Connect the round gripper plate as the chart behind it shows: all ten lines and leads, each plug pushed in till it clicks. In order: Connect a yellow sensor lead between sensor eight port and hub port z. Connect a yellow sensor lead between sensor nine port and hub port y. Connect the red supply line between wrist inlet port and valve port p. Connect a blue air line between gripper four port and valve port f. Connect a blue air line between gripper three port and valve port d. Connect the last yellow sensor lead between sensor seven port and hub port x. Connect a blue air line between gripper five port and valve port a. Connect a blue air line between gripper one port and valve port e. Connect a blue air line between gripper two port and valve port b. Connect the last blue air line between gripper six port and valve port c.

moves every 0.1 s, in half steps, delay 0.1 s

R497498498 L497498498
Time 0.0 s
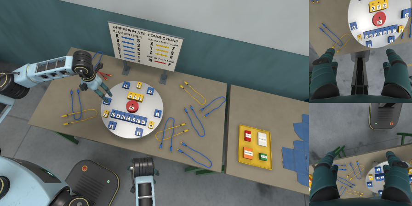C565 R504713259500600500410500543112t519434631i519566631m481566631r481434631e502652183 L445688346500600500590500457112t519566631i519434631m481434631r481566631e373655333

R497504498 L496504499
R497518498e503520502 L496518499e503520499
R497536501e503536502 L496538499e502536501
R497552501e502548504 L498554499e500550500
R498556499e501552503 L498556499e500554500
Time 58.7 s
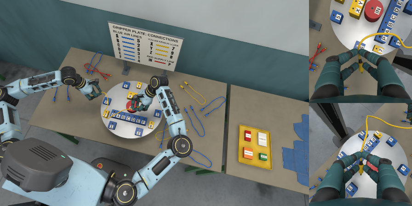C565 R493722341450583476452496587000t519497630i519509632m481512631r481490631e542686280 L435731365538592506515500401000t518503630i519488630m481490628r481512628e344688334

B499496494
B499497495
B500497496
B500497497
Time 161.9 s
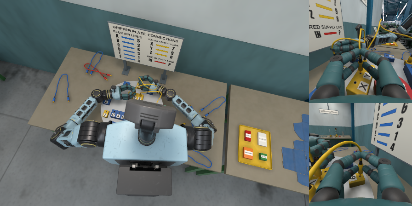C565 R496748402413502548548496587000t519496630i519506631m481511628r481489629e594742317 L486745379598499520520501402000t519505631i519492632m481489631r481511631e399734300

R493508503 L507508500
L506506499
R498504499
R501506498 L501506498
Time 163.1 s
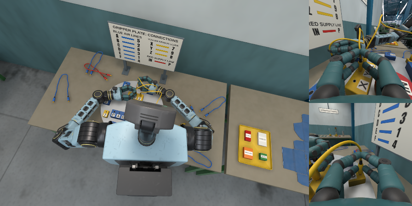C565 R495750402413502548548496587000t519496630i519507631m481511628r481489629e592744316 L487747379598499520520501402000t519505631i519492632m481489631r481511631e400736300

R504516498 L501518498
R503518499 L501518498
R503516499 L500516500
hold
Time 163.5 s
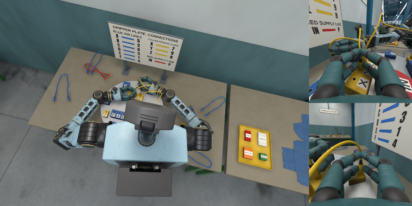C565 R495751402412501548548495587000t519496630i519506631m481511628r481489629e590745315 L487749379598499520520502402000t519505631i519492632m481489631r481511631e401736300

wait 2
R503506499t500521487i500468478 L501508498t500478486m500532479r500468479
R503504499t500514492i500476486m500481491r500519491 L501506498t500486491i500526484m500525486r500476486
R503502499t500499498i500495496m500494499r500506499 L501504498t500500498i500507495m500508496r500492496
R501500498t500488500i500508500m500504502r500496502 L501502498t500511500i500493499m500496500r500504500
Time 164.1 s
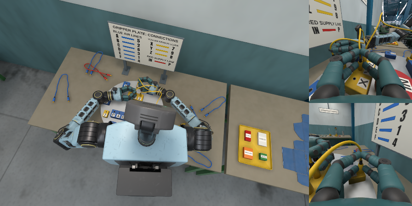C565 R495752402412501548548496587000t519496630i519507631m481512629r481489629e591745315 L487749379598499520520501402000t519505630i519492632m481489631r481511631e401736300

Rt500487501i500511500m500505502r500495502 Lt499512501i500490500m500495500r500506500
R501498498t500488501i500512501m500506502r500495501 L500500500t499512501i500489500m500495500
R509496494t500495501r500495501 L492496497t500505501i500494501m500496500r500504501
R522494486t500499500i500502500m500502500r500498500 L480494494t500501500i500498500m500498500r500501500e486486495
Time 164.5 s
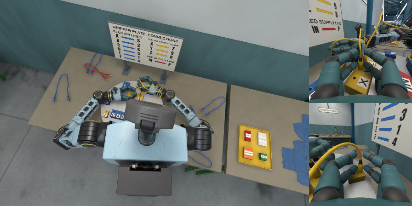C565 R496752402413502548548496587017t519483631i519516631m481516631r481484631e592745315 L487749379598500520520501402018t518517631i519483631m481484631r481517631e401736300

R537494477t500501500 L468494490t500499500m500500501
R553494468i500499500m500499500r500501500e542490466 L457492488i500501500m500501500
R578494456e558486447 L447488486
R599490444 L438482484
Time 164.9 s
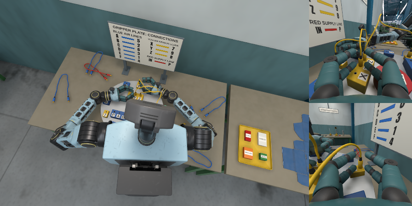C565 R505751397413502549549496587018t519483631i519517631m481517631r481483631e599743309 L479748378598500520520501402018t518517631i519483631m481483631r481517631e397732297

R613484437 L436468483e480478469
R617472435 L441456487500502500500e482478476
R607450442498496499500 L453446502500512510500
R591428455495492497500 L465446520503522521500
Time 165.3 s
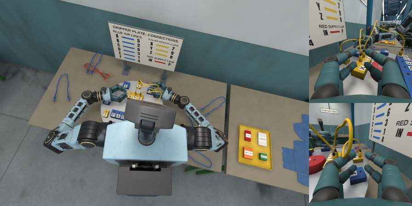C565 R522748387413503549549496587018t519483631i519517631m481517631r481483631e613736295 L469742376598500519519501402018t518517631i519483631m481483631r481517631e393727294

R561410478492488494500 L479456541505534535500
R532402495490486493500 L492472555507540543500
R513398509490484490500 L501484563512546549500
R503398514490484490500 L507492565517548550500
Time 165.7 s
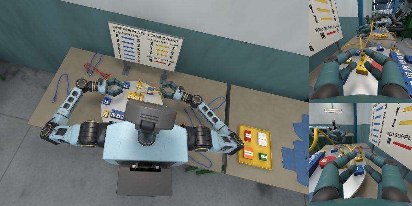C565 R532732384410509543543499590018t519483631i519517631m481517631r481483631e624721297 L466736382598520499498506400017t518517631i519483631m481483631r481517631e392723312

R501398513488486489500 L509496562521548551500
R501400513489488488500 L511498556524546550500e557464623
R502404508489490488500 L508500549528546551500e555454608
R504408505492492487500 L505502542532546549500
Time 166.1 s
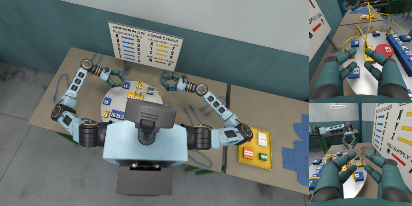C565 R532715386408519534535503594018t519483631i519517631m481517631r481483631e628709306 L467737393584549476466513407017t518517631i519483631m481483631r481517631e402718335

R507414500492496487500 L501504534533544544500
R509422497492498487500 L500506529533542540500
R509436494493500488500 L498506521531536533500
R507452493494502491500 L497506512526530525500
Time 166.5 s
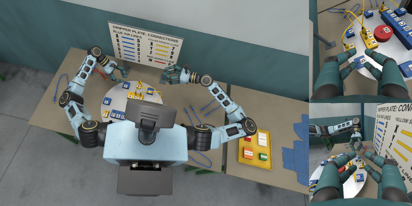C565 R534701387409528530533505594018t519483631i519517631m481517631r481483631e629703311 L467739399560573468439517423017t518517631i519483631m481483631r481517631e410711346

R504472493 L498504503517518514500
hold
hold
R499498497
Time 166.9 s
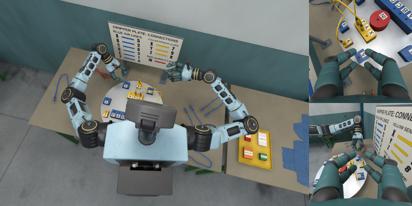C565 R534696386410531531534506594018t519483631i519517631m481517631r481483631e629701311 L466740400550581470429518432017t518517631i519483631m481483631r481517631e411710347

hold
hold
hold
R498500496
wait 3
B499502499
B498507494
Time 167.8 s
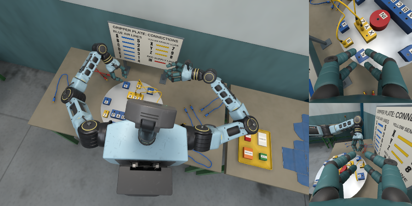C565 R534696386410531531534506594018t519483631i519517631m481517631r481483631e629701311 L467740400550581470429518431017t518517631i519483631m481483631r481517631e411710347

B496515488
B494524482
B493532476
B491540470
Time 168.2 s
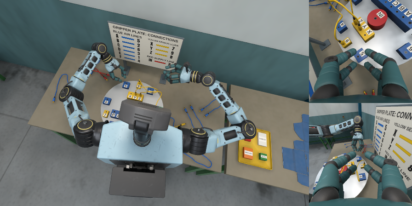C565 R531696382412531535539506592018t519483631i519517631m481517631r481483631e621701303 L464739400549581467426518435017t518517631i519483631m481483631r481517631e405710350

B489546465
B488551460
B488556456
B487561453
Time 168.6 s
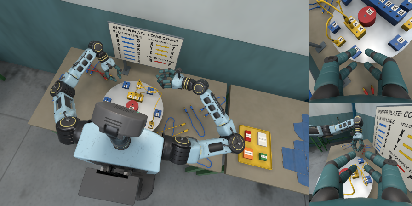C565 R521696374417531546550506587018t519483631i519517631m481517631r481483631e601701285 L456739400544581462419518445017t518517631i519483631m481483631r481517631e392710357

B486565451
B486567449
B486568448
B486568448
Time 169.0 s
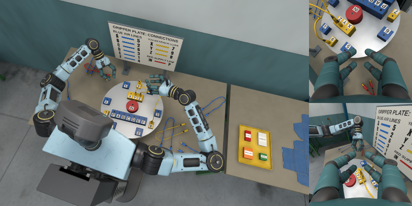C565 R506696366425531558563506578018t519483631i519517631m481517631r481483631e572701265 L446740402538581455411518458017t518517631i519483631m481483631r481517631e377710370

B486567449
B486565450
B487562452
B487558455
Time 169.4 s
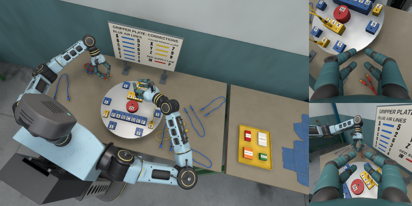C565 R491696361435531569574506567018t519483631i519517631m481517631r481483631e540701251 L438740405531581450406518472017t518517631i519483631m481483631r481517631e364710384

B488553459
L501498498 B489548464
B491542468
B492534473
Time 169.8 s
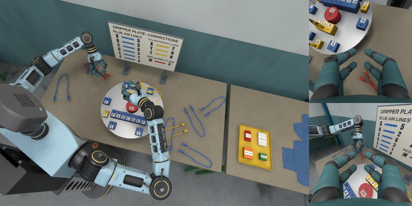C565 R479696358443531576581506558018t519483631i519517631m481517631r481483631e515701243 L431740409525581446403518483017t518517631i519483631m481483631r481517631e356710396

B493526479
B495519486
B498511492
hold
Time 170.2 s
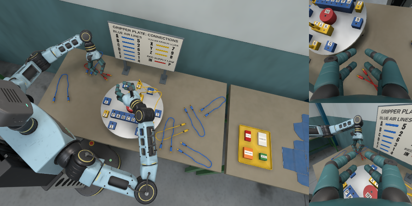C565 R474696358447531579584506554018t519483631i519517631m481517631r481483631e505701241 L429739410522581445402519488017t518517631i519483631m481483631r481517631e353710401

hold
hold
hold
hold
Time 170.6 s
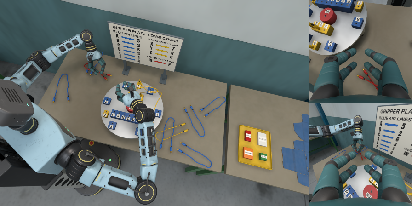C565 R475696357447531579584506554018t519483631i519517631m481517631r481483631e505701241 L429739410522581445402518488017t518517631i519483631m481483631r481517631e353710401

hold
hold
hold
hold
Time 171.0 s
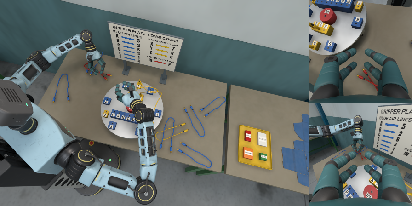C565 R474696358447531579584506554018t519483631i519517631m481517631r481483631e505701241 L429740410522581445402518488017t518517631i519483631m481483631r481517631e353710401

hold
hold
R501496498497502498500t500497500i500502500m500503500r500497500 L501510503509510501500t500503500i500497500m500497500r500503500
R503494499493504496500 L507524507519524504500
R506492499490504493500t500498500 L510536514528540505500t500502500
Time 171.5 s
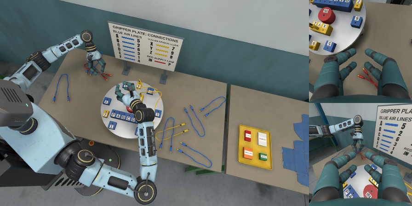C565 R475696358448533579584506553021t519481631i519518631m481518631r481481631e505701241 L429741411518583448402518494021t518519631i519482631m481482631r481519631e355709401

R507492497488504492500 L509542518533552505500
R507492497487506491500i500501500 L504542522535562502500
R507492497488506489500 L502538526534566499500
R507492497488506489500 L498534528531570497500
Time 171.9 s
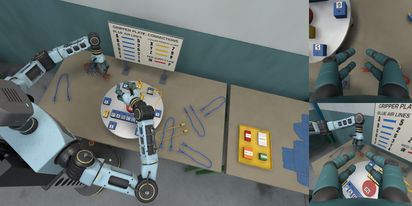C565 R476695357452542577586506550023t519480631i519520631m481520631r481480631e506699243 L431749415501592462406514531023t518520631i519480631m481480631r481520631e362707401

R507492497488506492500 L495530528528572495500
R507494497488508492500 L494526530526574494500
R507494497490508493500 L492522533523576491500
R505494496490508493500 L491518535521576490500
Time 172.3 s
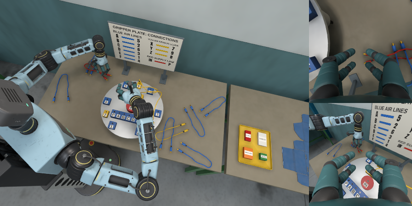C565 R478694357458549576589505546023t519480631i519520631m481520631r481480631e507697245 L430754421492597478430510571023t518520631i519480631m481480631r481520631e365706400

R505494496490506493500 L490516537517578490500
R505494496490506493500 L490518537515578488500
R506494495490508490500 L491518538513578487500
R506496495487510491500 L491520538512578486500e484494506
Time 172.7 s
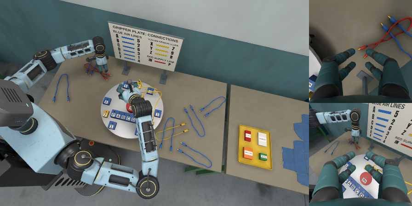C565 R480693357463556574591504542023t519480631i519520631m481520631r481480631e508696247 L429758428491599492471506595023t518520631i519480631m481480631r481520631e363705401

R508494491485512490500 L493524539510576485500e482494505
R515494488480518487500 L494534537507572486500
R523494484474524482500 L494546534506566487500
R527494478467532478500 L495556521504544491500
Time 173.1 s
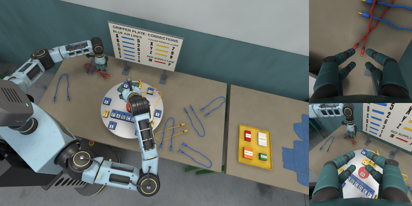C565 R483693355475566570595501533023t519480631i519520631m481520631r481480631e509693250 L428763435498600498515502599023t518520631i519480631m481480631r481520631e361705401

R531496473465538476500 L496562509503522495500
R527498475470534480500 L499554502
R519498479479526485500 L498540499
R512500486487516491500 L499522497
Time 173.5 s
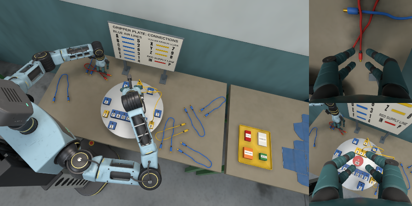C565 R488693351497580560599494514023t519480631i519520631m481520631r481480631e510689256 L428773437499600500525500597023t518520631i519480631m481480631r481520631e361709400

hold
hold
hold
hold
L515502496t500498499i500503499m500503499r500498499
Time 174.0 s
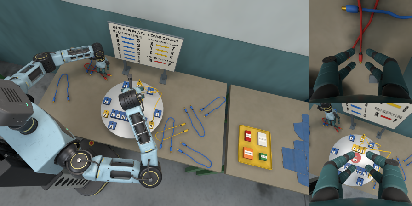C565 R489693350500582558599492511023t519480631i519520631m481520631r481480631e510689257 L428775436500600500525500597023t518520631i519480631m481480631r481520631e361709400

L529508493t500495499i500508498m500508498r500492498
L537520491501498498500t500499500i500503500m500503500r500498500
L533532491t500496499i500507498m500507498r500493498
L520542492t500501501i500497501m500497501r500502501
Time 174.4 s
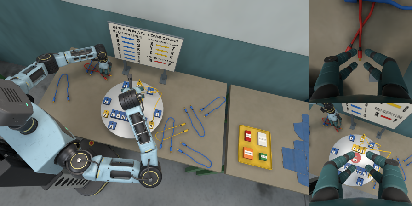C565 R489693350500582558599492511023t519480631i519520631m481520631r481480631e510689257 L434778435500600500524500597015t518517630i519485630m481485630r481516630e367710398

L509542494t500501501
R496498499 L501534498
L498520499
L493510500
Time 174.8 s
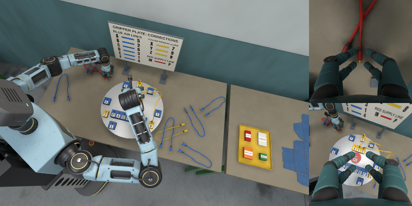C565 R489693350500582558599492511023t519480631i519520631m481520631r481480631e510689257 L435784435500600500524500597019t518518631i519483631m481483631r481517631e370713396

L488502499
L482500502
L476498503
L473498504
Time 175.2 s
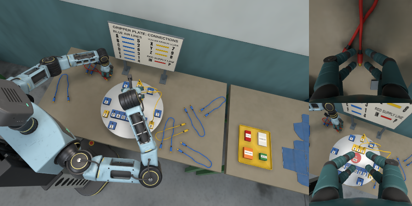C565 R489693350500582558599492511023t519480631i519520631m481520631r481480631e510689257 L433785436500600501524499597019t518518631i519482631m481482631r481517631e368713397

L476498503
L476498503
L479500503
L484500502
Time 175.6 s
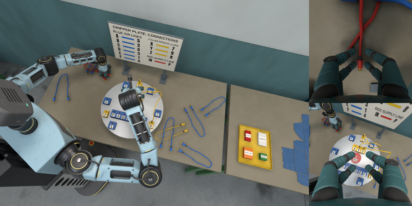C565 R489693350500582558599492511023t519480631i519520631m481520631r481480631e510689257 L429785436500600501524499597019t518518631i519482631m481482631r481517631e364713398

hold
hold
L497498498
hold
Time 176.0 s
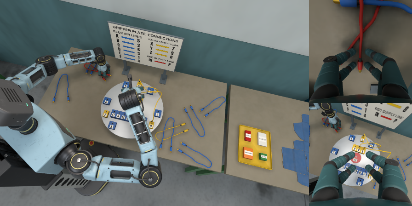C565 R489693350500582558599492511023t519480631i519520631m481520631r481480631e510689257 L428785436500600500524500597019t518518631i519482631m481482631r481517631e363713398

hold
hold
hold
L496502499498502499500
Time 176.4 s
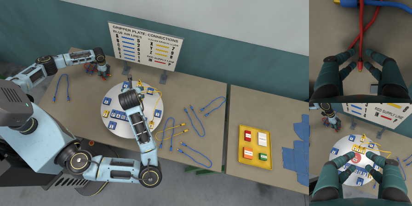C565 R489693350500582558599492511023t519480631i519520631m481520631r481480631e510689257 L428785436500600500524500597019t518518631i519482631m481482631r481517631e363713398

L494506498
L491508499
L494510498
L494512498
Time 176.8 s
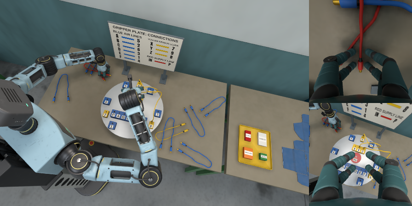C565 R489693350500582558599492511023t519480631i519520631m481520631r481480631e510689257 L427785436501600500525500597019t518518631i519482631m481482631r481517631e362714398

hold
L496512499
hold
hold
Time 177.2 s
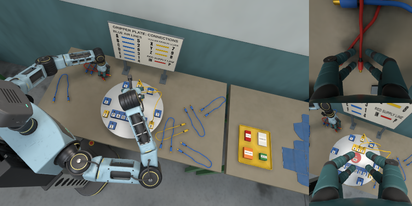C565 R489693349500582558599492511023t519480631i519520631m481520631r481480631e510689257 L427785436500600500525500597019t518518631i519483631m481482631r481517631e363714398

Li500499501
L496514499
L496516499500500500500
L496518499t501501500
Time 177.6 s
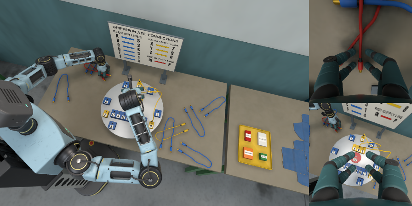C565 R489693349500582558599492511023t519480631i519520631m481520631r481480631e510689257 L427785436500600500525500597019t518518631i519482631m481482631r481517631e363714398

hold
Lm500499501
L494518501t500500501
Lt500501501
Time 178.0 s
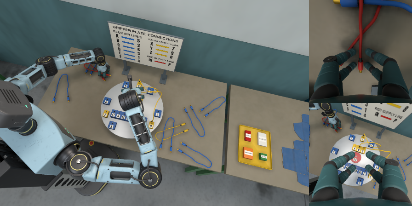C565 R489693349500582558599492511023t519480631i519520631m481520631r481480631e510689257 L427785436500600500525500597019t519518631i519483631m481483631r481517631e363714398

Lt500497499i500505499m500505499r500495499
L494520501t500496499i500506498m500506498r500494498
L494524501t500497499
L494524501500500500500i500504499m500504499r500498499
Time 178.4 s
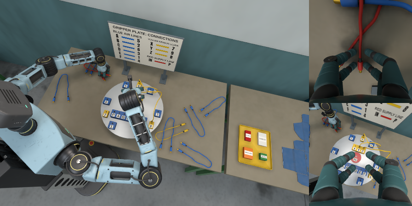C565 R489693349500582558599492511023t519480631i519520631m481520631r481480631e510689257 L427786436500600500525500597012t519515629i519487629m481486629r481513629e363714398

Li500501500m500501500
Lt500500501
Lm500502500
R498500503 Li500501500r500498500
hold
Lt500495499i500508498m500509498r500492498
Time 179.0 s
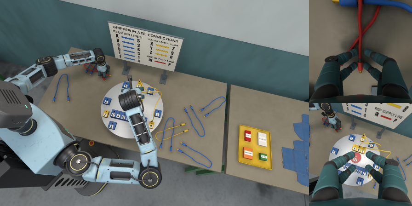C565 R489693349500582558599492511023t519480631i519520631m481520631r481480631e510689257 L427786436500600501525499597011t519515629i519488629m481486629r481513629e363714398

Lt500488495i500518491m500520491r500481491
Lt500481491i500526485m500529484r500472484
Lt500483492i500524485m500529484r500472484
Li500523486
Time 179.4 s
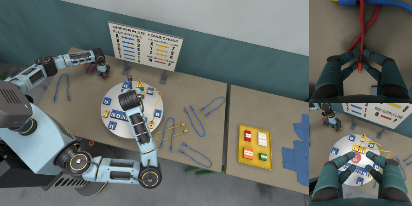C565 R489693349500582558599492511023t519480631i519520631m481520631r481480631e510689257 L427786437501600501525499597003t519512628i519493627m481488628r481512628e363714398

hold
hold
hold
hold
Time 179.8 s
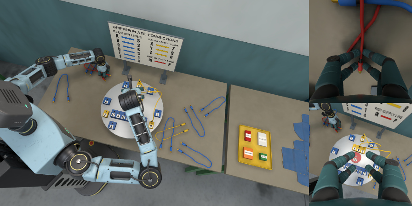C565 R489693349500582558599492511023t519480631i519520631m481520631r481480631e510689257 L427786437501600501525499597003t519512628i519493627m481488628r481512628e363714398

hold
hold
hold
hold
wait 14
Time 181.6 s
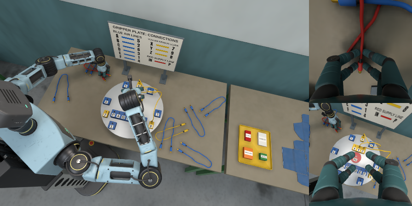C565 R489693349500582558599492511023t519480631i519520631m481520631r481480631e510689257 L427786437501600501525499597003t519512628i519493627m481488628r481512628e363714398

hold
hold
hold
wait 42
R506500499 L495510497
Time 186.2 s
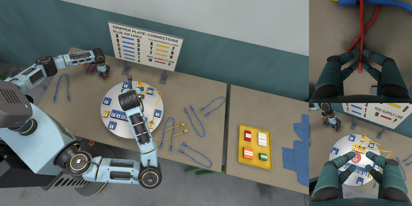C565 R489693349500582558599492511023t519480631i519520631m481520631r481480631e510689257 L427786437501600501525499597003t519512628i519493627m481488628r481512628e363714398

R513500495499502502500 L495496497
R525502488499506502500 L495476497
R533502479499508502500 L494454498
R541502472500510500500 L486430495i500524486
